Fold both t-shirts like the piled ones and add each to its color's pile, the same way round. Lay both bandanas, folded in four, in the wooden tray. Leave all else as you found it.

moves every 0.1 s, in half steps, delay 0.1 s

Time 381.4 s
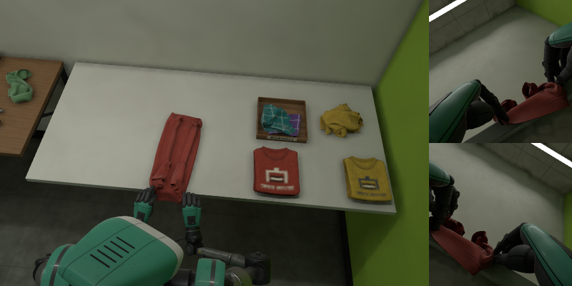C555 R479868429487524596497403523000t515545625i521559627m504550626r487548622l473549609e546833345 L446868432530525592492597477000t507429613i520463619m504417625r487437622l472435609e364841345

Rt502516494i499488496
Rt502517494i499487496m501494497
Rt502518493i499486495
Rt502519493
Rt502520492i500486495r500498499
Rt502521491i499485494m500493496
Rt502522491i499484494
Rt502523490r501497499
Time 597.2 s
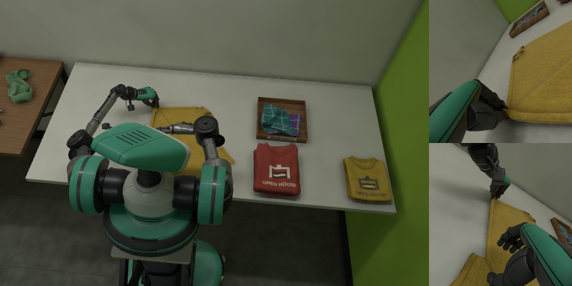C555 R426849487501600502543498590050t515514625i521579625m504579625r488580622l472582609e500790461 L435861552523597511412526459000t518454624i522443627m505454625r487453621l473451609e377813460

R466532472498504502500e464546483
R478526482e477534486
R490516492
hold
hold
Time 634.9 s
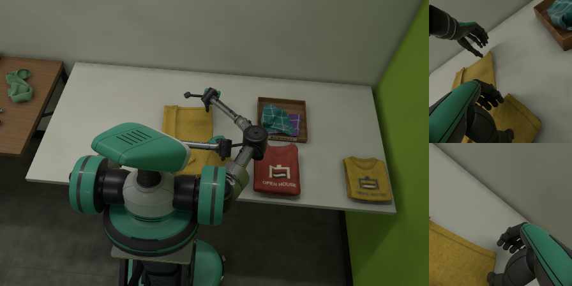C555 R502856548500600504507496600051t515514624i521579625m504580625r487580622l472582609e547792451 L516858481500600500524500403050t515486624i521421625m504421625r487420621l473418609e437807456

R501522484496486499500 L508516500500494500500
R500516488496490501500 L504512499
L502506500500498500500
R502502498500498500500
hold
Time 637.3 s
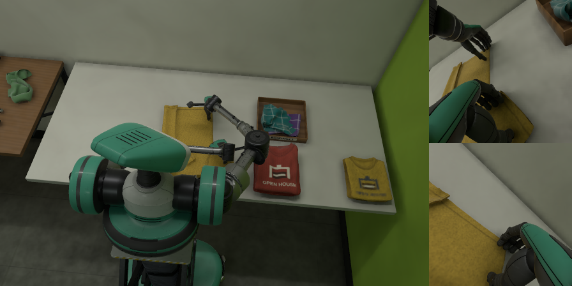C555 R503865544500600501495499600051t515514624i521579625m504580625r487580622l472582609e548796450 L518864481500600501529501404050t515485625i521421626m504421625r487420621l473418609e440809453

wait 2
Rm501499500 Lt501501500
Rt500505500i500495500m500495500r500495500l500495500 Lt501495500i500505500m500505500r500505500l500506500
hold
Ri500495500m500495500r500495500l500495500 Lt500495500i500506500m500505500r500505500l500506500
Rt500504500i500495500m500495500r500495500l500495500 Lt500495500i500506500m500505500r500504500l500506500
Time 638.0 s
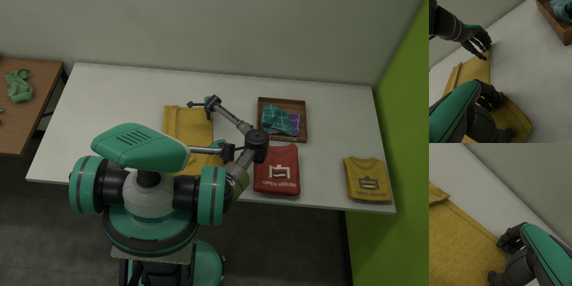C555 R503865543500600501495499600044t515516624i521575625m504575625r487576622l472577609e548795450 L518864481500600501529501404044t515483625i521425626m504424625r487424621l473424609e440809453

Rt500504500i500495500m500495500r500495500l500495500 Lt500495500i500506500m500505500r500504500l500506500
Rt500504500i500495500m500495500r500495500l500495500 Lt501495500i500506500m500505500r500504500l500505500
Rt501505500i500495500m500495500r500495500l500495500 Lt501494500i500506500m500505500r500504500l500505500
Rt501505500i500495500m500495500r500495500l500495500 Lt501494500i500506500m500505500r500504500l500505500
Rt501506500i500495500m500495500r500495500l500495500 Lt500494500i500506500m500505500r500504500l500505500
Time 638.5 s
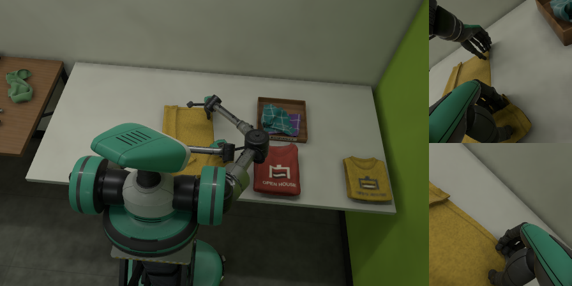C555 R502865543500600501495499600034t514519624i521568625m504567625r487568622l472570609e548795450 L518864481500600501529501404032t515479625i521433626m504431625r488431621l473432609e440809453

Rt500506500i500495500m500495500r500495500l500495500 Lt500493500i500506500m500505500r500504500l500505500
Rt500506500i500494500m500495500r500495500l500495500 Lt500493500i500506500m500505500r500504500l500505500
Rt500507500i500494500m500495500r500494500l500495500 Lt501493500i500506500m500506500r500504500l500505500
Rt501508500i500494500m500495500r500494500l500495500 Lt501493500i500507500m500506500r500504500l500505500
Rt501509500i500494500m500495500r500494500l501495500 Lt501493499i500507499m500506499r500504500l500505500
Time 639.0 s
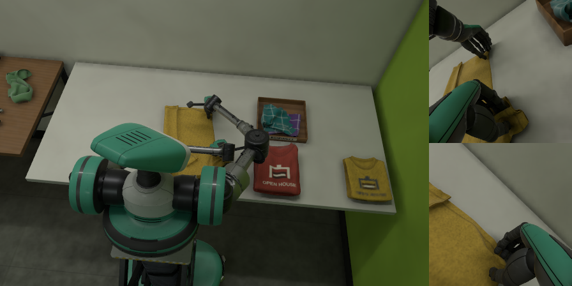C555 R502865543500600501495499600022t514523625i521560626m504560625r487559622l472562609e548795450 L518864481500600501529501404016t515470625i521442626m504437626r488437621l472440609e440809453

Rt501504499i500494500m500495500r500494500l501495500 Lt500493499i500507499m500506499r500504500l500505500
Ri500493500m500495500r500494500l500495500 Lt500493499i500506499m500506499r500504500l500505500
Ri500493499m500495500r500494500l500495500 Lt500495500i500505499m500505500r500504500l500505500
Ri500493498m500495500r500494500l500495500 Li500505499m501500500r500505500l500505500
Rm500495500l500495500 Lt502484494i499509496m500505498r500509500l500503500
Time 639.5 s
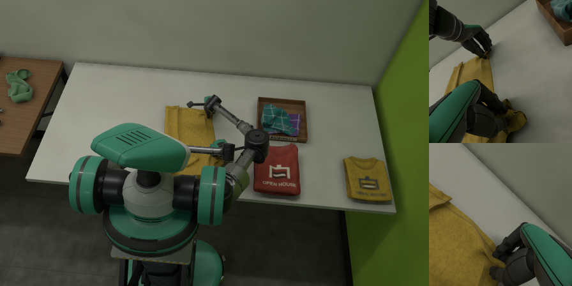C555 R502865543500600501495499600012t515524625i521550626m504552625r487550622l472554609e548795450 L518864481500600501529501404004t515465625i521449626m504442626r488443621l472448609e440809453

Rt501512498i499496499m500498499l500496500 Lt504469486i498517492m500509496r500509500
Rt502527493i499489496m501496497 Lt506459477i497524488m500513494
Rt504540484i498482491m501492495 Lt506461478m501510495
Rt505541480i497480489m501490494
Rt505541480i496480489m500489495 Ll500501500
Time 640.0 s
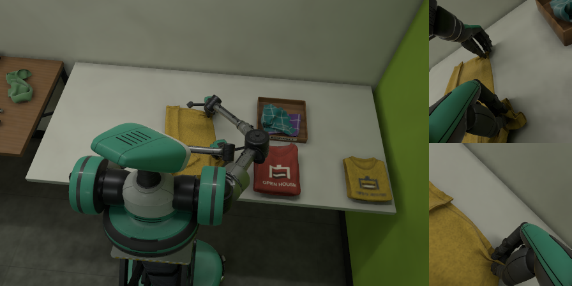C555 R503865543500600501495499600002t515531624i522547624m504549625r487547622l472549609e548795450 L518864481500600501529501404000t514461624i521448626m504446624r487452622l472450609e440809453

Ri497479488
Rm501488494
hold
hold
Rt506541480
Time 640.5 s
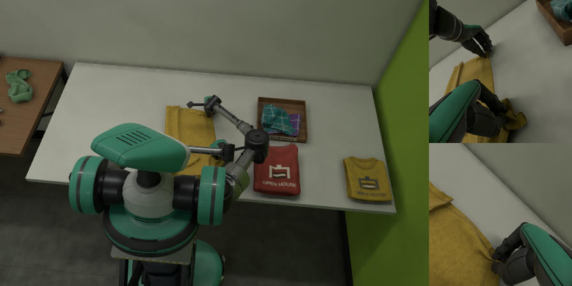C555 R502865543500600501495499600001t514531624i521547625m504548625r487547622l472549609e548795450 L518864481500600501529501404000t514461624i521448626m504446624r487452622l472451609e440809453

Rm502488494
hold
R502506502
Rt506542479
hold
Ri497478488
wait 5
R500498502499500494500 L496498501497502496500
R498488502498500488500 L492488500498504490500
R492476502496500482500m503488493 L484474501496506482500e448500533
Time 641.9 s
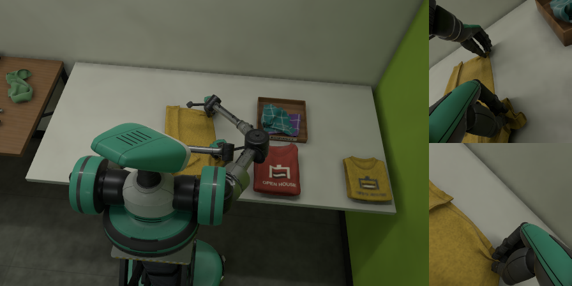C555 R503865543503600500495500600001t514532624i521548625m502548626r487547622l472549609e548795450 L518864481502600501528500404000t514460624i521448626m504446624r487452622l472451609e439810453

R488466502497500476500 L478462501497506476500
R484466501499500474500 L471458500496506472500
R484472501499502474500 L469460498498508472500
R484480499499502474500 L463466500498508472500t507463479e416500528
R484482499497502474500 L461470500498506472500e415498524
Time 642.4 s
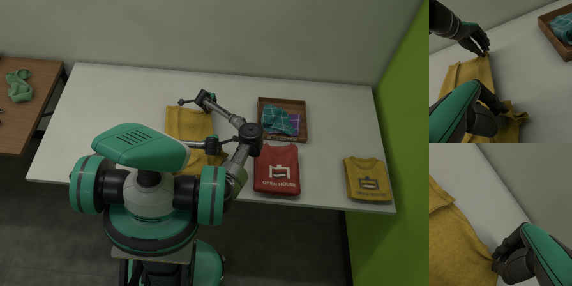C555 R500858544523597498496503600000t514533624i521548625m503548626r487547622l472549609e542790454 L513855481524597498521493402000t514460624i521448626m504446624r487453622l472451609e423811462

R482486500497502476500 L457476499498506472500e411504516
R480492500499502476500 L454484495500508471500
R477496499499502476500 L451490498503508473500
R477498499499502476500 L449498498503508473500
R477502499497502476500 L446504497503508473500
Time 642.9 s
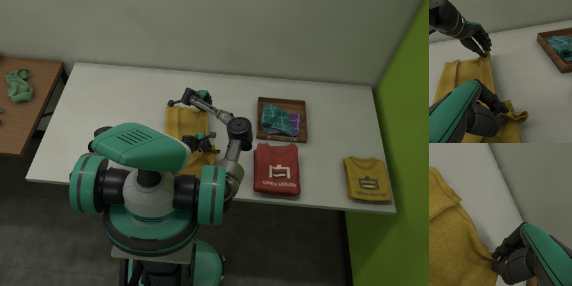C555 R496855544543590496499505600000t514533624i521548625m503548626r487547622l472549609e532788459 L502850481547588497513490401000t514460624i521448626m504446624r487453622l472451609e400813465

R475504499499502476500 L444504497503510473500
R473504499499502478500 L442504498503510473500e395506469
R473506499499502478500 L440508498505510474500e396500462
R475510499500502480500 L440514496505510476500
R475514497500500480500 L444518495505512476500
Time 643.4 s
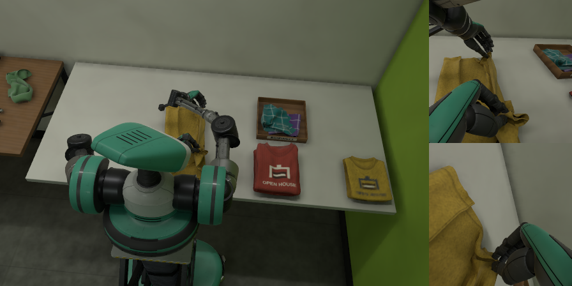C555 R491856544560580494502506600000t514533624i521548625m503548626r487547622l472549609e518789461 L488851480565575495502491400000t513460623i521448626m504446624r487453622l472451609e374816458

R477514499498500482500 L450520496506510480500
R481514498499500486500 L457520499507508482500
R487512499500502490500 L467518499507506486500
R491508498500500492500e476518495 L477514499504504491500
R496504499
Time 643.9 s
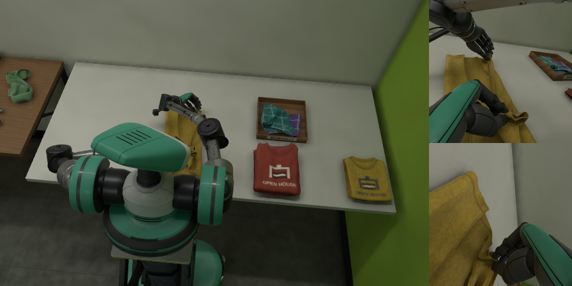C555 R487859543570571493503506600000t514533624i521548625m503548626r487547622l472549609e505793461 L478855479576565493494497400000t513460623i521448626m504446624r487453622l472451609e357817446

R498502500
hold
hold
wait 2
R504500501500500498500 L504500499
R506502501501500494500 L508500498502502498500
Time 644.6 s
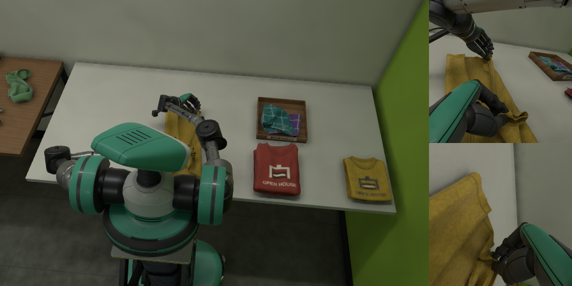C555 R486859543571571494503506600000t514533624i521548625m503548626r487547622l472549609e503795460 L477856479576564493494497400000t513460623i521448626m504446624r487453622l472451609e355817444

R509504502500500490500e489516496 L514500497501502496500
R509504502500500490500e487518495 L516500499499500494500
R508502500498500492500e489516496 L514500499
R508500500499500494500e493510497 L508498500
R504502499499500496500 L504500497
